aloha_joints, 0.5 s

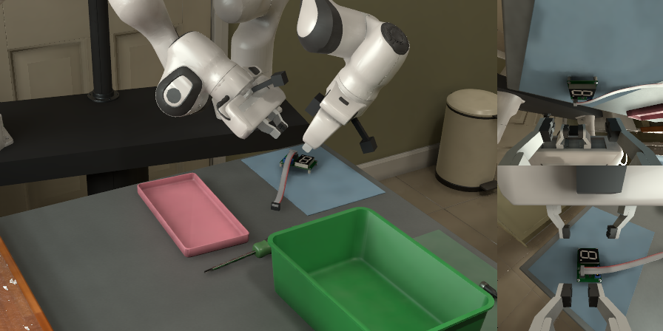R joints 74 45 -24 106 -4 -24 -157, 511 258 69, 57 60 -56, 73 -69 0, 19. L joints -33 22 34 115 10 67 -139, 582 313 73, -35 -36 -87, 72 -69 0, 60. Camera 1922 -332 799, -83 31 -47, 33 94 3
[-0.582, 0.389, 0.593, 2.014, 0.174, 1.173, -2.418, 0.75, 1.292, 0.793, -0.422, 1.850, -0.065, -0.411, -2.740, 0.23]

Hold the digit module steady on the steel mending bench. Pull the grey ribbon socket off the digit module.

[-0.562, 0.441, 0.580, 2.031, 0.155, 1.106, -2.411, 0.75, 1.284, 0.795, -0.418, 1.846, -0.071, -0.410, -2.739, 0.23]
